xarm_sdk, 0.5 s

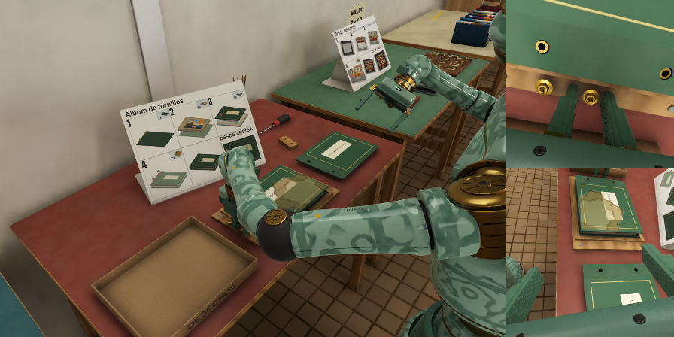R 455 -233 1028, 20 81 -55, 93 2 37, 110. L 585 244 848, 0 0 -100, -100 2 0, 26. Base. Camera 61 764 1554, 55 -61 -57, -75 -66 -3
right.set_servo_cartesian([455.1, -233.2, 1028.0, 145.8, -48.5, 118.3])
right.set_gripper_position(850)
left.set_servo_cartesian([585.1, 244.5, 847.9, 179.9, -0.1, -91.0])
left.set_gripper_position(205)
base.move(0.0, 0.0, 0.0)

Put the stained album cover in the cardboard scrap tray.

right.set_servo_cartesian([455.3, -233.4, 1027.8, 145.7, -48.5, 118.3])
right.set_gripper_position(541)
left.set_servo_cartesian([584.8, 244.7, 890.1, 179.9, -0.1, -95.1])
base.move(0.0, 0.1, 0.0)
